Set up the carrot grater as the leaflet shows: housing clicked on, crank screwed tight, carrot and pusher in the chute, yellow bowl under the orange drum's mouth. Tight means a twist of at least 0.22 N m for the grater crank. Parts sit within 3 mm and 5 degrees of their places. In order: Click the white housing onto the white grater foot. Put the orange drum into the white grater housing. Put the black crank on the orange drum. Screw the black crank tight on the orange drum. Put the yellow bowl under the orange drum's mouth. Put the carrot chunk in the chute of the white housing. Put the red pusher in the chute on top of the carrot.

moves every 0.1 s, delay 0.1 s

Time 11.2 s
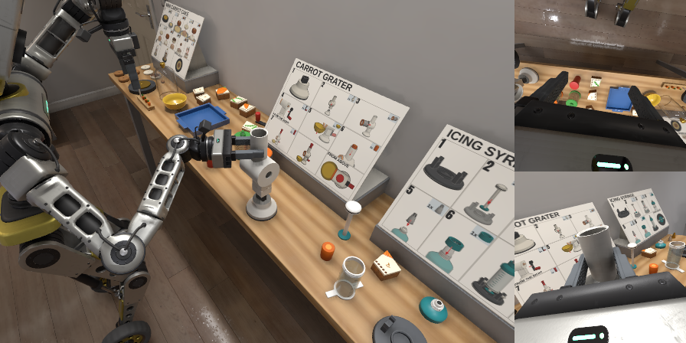C541 R506617406600500505505500400045e429639338 L409593454500600500448500586110e363555506

R500504500
R500508501500500499500
R500510501
R500510501
R500511501
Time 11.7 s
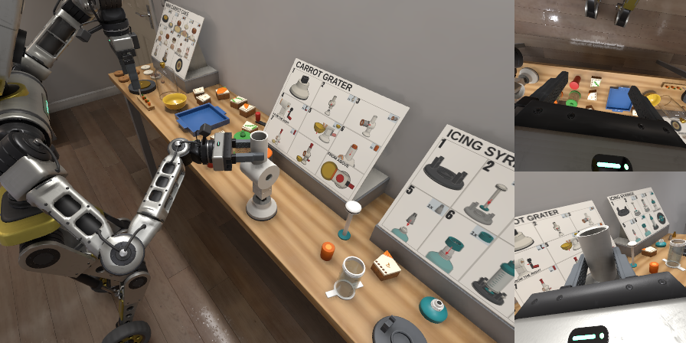C541 R506620406600499505505500400045e428640338 L409593454500600500448500586110e363555506

R500513500
R500513500
R500512500
R500509500
R500508500
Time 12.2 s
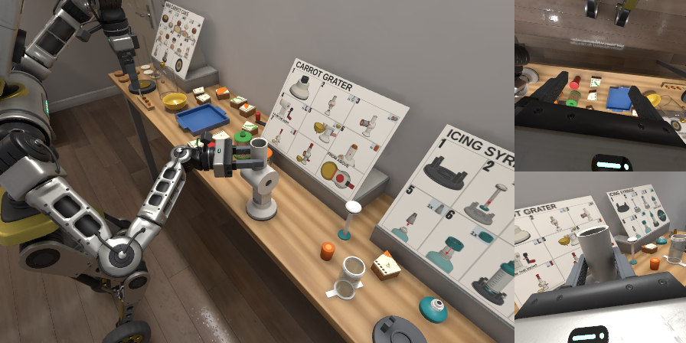C541 R506625406600498504504500400045e426642338 L409592454500600500448500586110e363555506

R500504500
R500499500
hold
hold
R500498500
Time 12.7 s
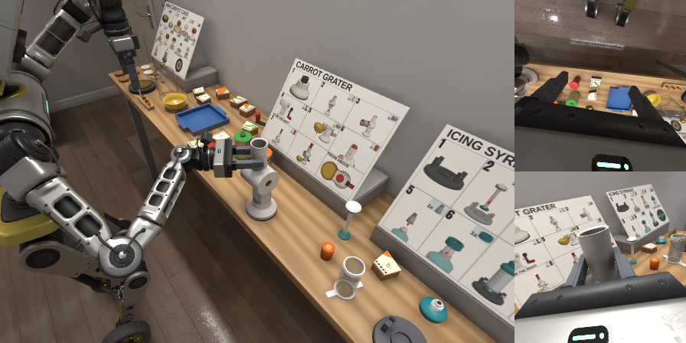C541 R506625406600499504504500400045e426642338 L409593454500600500448500586110e363555506

hold
R500498500500500500525
hold
R500500501
hold
R497500500
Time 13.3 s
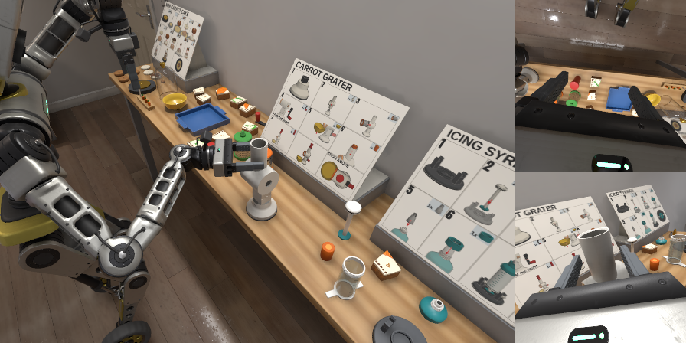C541 R506625406600499504504500400070e427642338 L409592454500600500448500586110e363555506

R481496498
R466491495500500501500
R469481491
R482470487
R498463482
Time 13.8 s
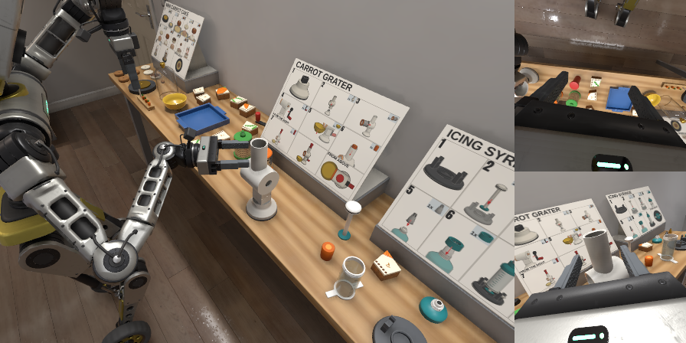C541 R494618403600500505505500400070e425639332 L409592454500600500448500586110e363555506

R510459478
R520461475
R524467474
R516480483
hold
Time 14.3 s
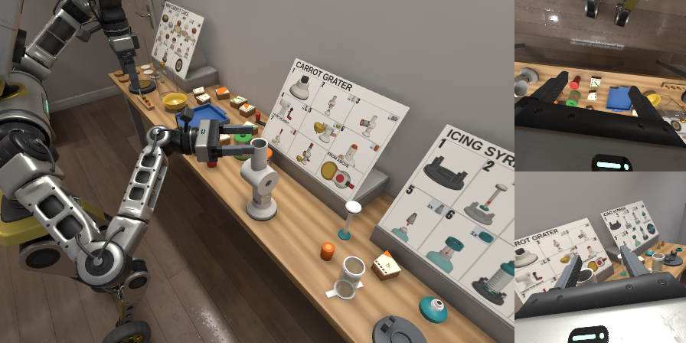C541 R502598391600500504504500400070e428626324 L409593454500600500448500586110e363555506

hold
R500500500
hold
B500500504
B501500511
R500500501 B502500520
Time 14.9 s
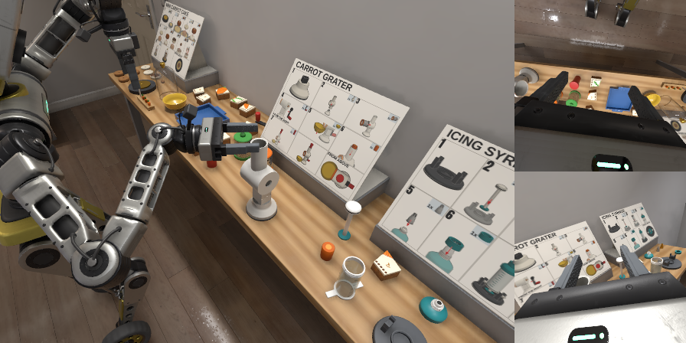C541 R503598392600500505505500400070e429626326 L409592454500600500448500585110e361555507

B502500527
R500500501 B502500535
R500500501 B503500542
L499500501 B504500548
R500500501 B504500554
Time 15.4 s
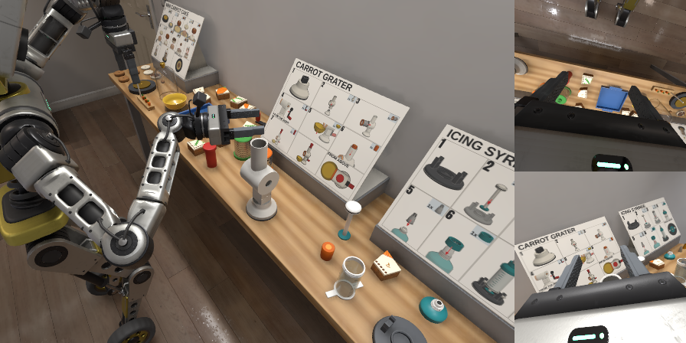C541 R505598415598500518518501402070e442626341 L404592464500600500437500578110e348555510

B504500560
B504501566
R500500501 B505501570
B506500573
B506500576
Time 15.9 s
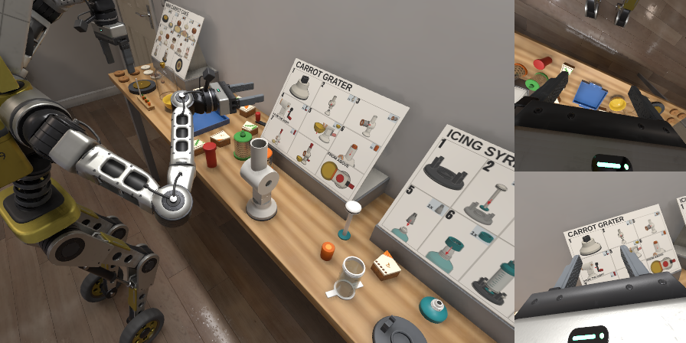C541 R500598458591500542542500409070e458626373 L390592481500600500420500560110e324555512

R500500500 B505500579
B505501580
B506501581
B506500580
B506500579
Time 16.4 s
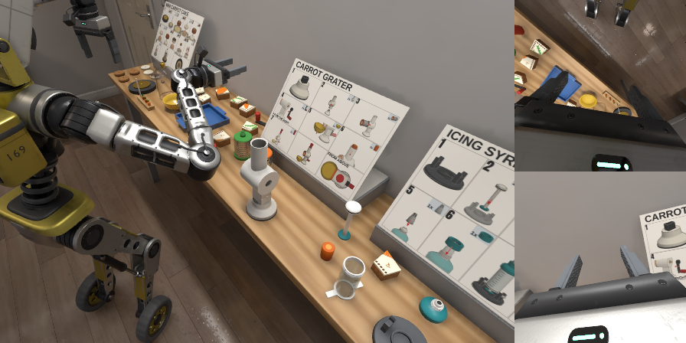C541 R480598509574500568568500426070e466626414 L368593496500600500405500532110e296555505

B506500578
B505501576
B505501572
B505500568
B505500564
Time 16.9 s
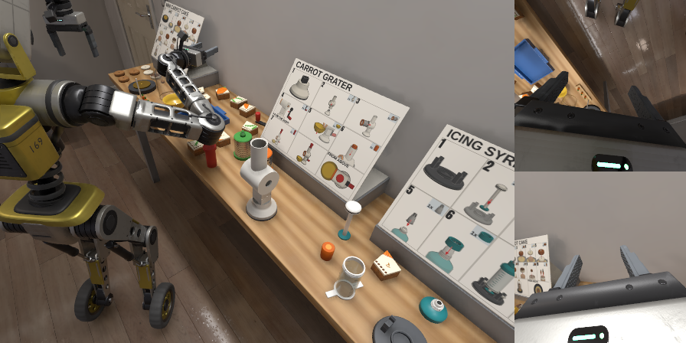C541 R448598548551500586586500449070e462626453 L344592504500600500400500503110e273555492

B504500558
R500500499 B504500552
B503500546
B503500539
B502500532
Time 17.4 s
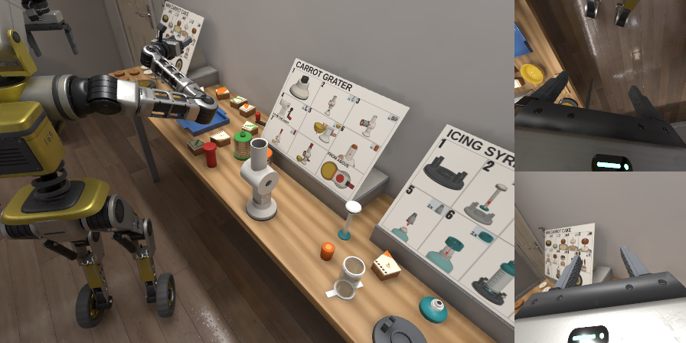C541 R419598569532500595595500468070e453626478 L326593505500600500401500483110e260555480

R501500500 B502500524
L501500500 B501500517
R502500499 B501500509
hold
hold
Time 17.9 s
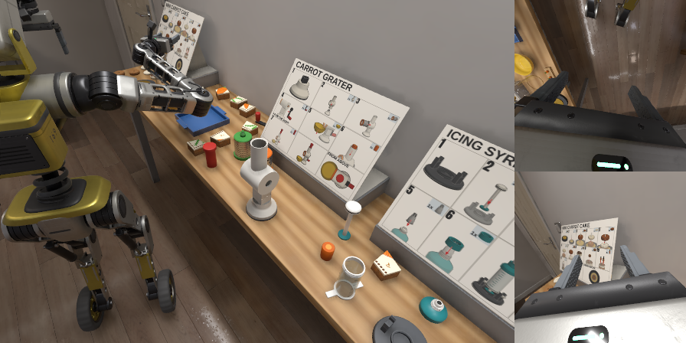C541 R409598575525500597597500475070e450626484 L320593505500600500403500476110e257555476

hold
hold
R515519502496500513476
R531539503492500526500
R537545502491500529500e520490467
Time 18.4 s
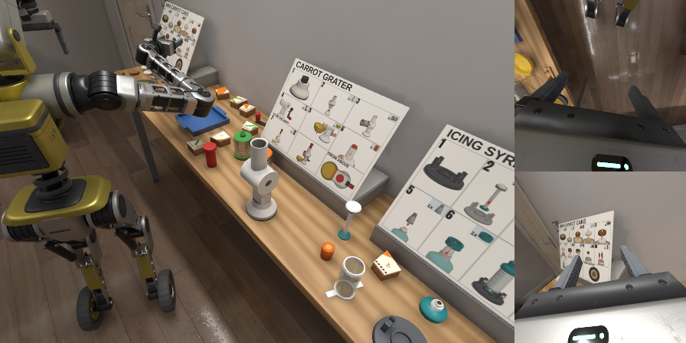C541 R416606576524511596595518474046e454624478 L321593505500600500403500476110e257555476

R535543500490500529500e516492468
R534541497488500527500e511499469
R535539493487500525500e505508471
R538537489485501524500e502512473
R540534485483501522500e501509478
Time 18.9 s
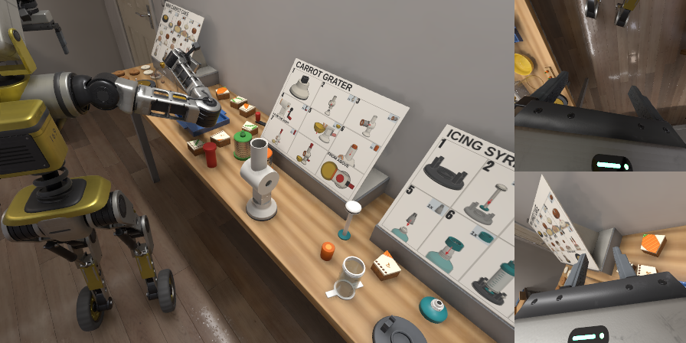C541 R436629573511543590576555465046e459626461 L321593505500600500403500476110e257555476

R541531481482503520500
R541528477481504519500
R541523474481506517500
R542518471481510514500
R543515468481513512500
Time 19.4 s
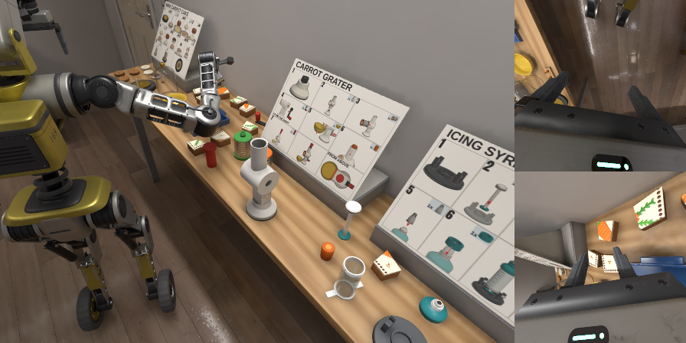C541 R459643560499573569550560437046e460627454 L321593505500600500403500476110e257555476

R544511467482516510500
R544508465483520508500
R544506464484523507500
R545505464485525505500
R545506464485527502500
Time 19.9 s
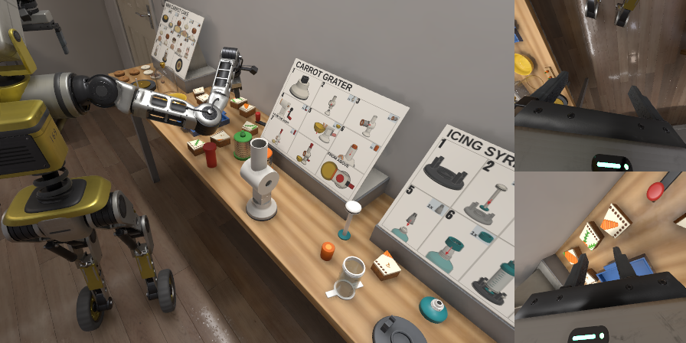C541 R484647541506590543511542410046e461624453 L321593505500600500403500476110e257555476

R544508464484528500500
R544510464483528499500
R543514465482527498500
R541517466481525497500
R535516472482521496500
